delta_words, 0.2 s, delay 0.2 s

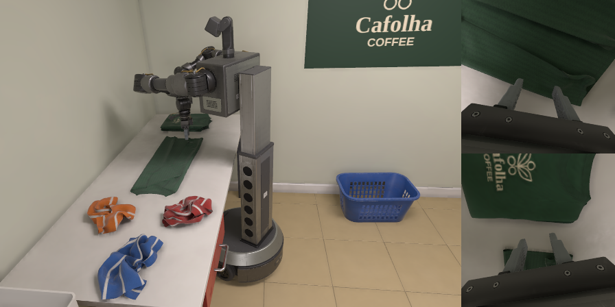R -354 773 2144, -2 100 4, 99 1 17, 43. L -311 816 1842, 0 100 -1, -3 1 100, 57. Base. Camera 1723, -2 46 89, 100 4 0

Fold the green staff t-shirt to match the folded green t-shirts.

R left 33 down 4 near 25 tipaway 1 ccw 16 L right 11 down 5 away 28 cw 2 close 3
